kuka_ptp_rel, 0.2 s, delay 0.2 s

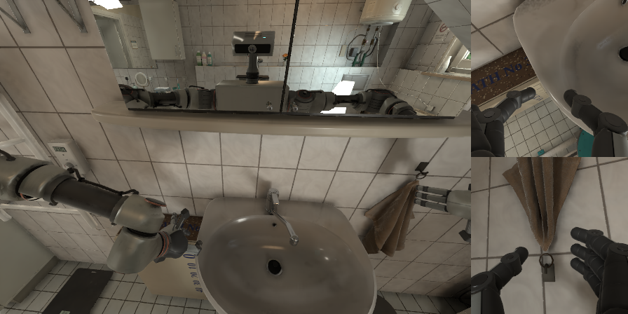R joints 64 97 -71 99 -111 28 118, 576 -627 1038, 82 -15 -55, 18 98 0, 55, tips 0 -37 145, 23 35 147, 0 35 147, -23 35 147. L joints 106 47 -125 140 -145 58 -12, 448 173 918, 58 -26 -77, -52 -84 -11, 36, tips 0 28 145, 23 -102 129, 0 -26 147, -23 -97 134. Torso joints 700. Base. Head 4 33. Camera 140 6 1450, 84 6 -54, 7 -100 0

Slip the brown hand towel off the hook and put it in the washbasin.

R: PTP_REL {A1 -0.02, A2 -0.09, A3 0.02, A4 -0.10, A5 0.02, A6 0.02, A7 -0.05}
R: GRIP(55.3)
L: PTP_REL {A1 0.01, A2 -0.04, A3 -0.02, A4 -0.10, A5 0.05, A6 -0.08, A7 -0.03}
L: GRIP(36.7)
L: SET_ring({ring_x 0.0, ring_y 0.3, ring_z 1.2})
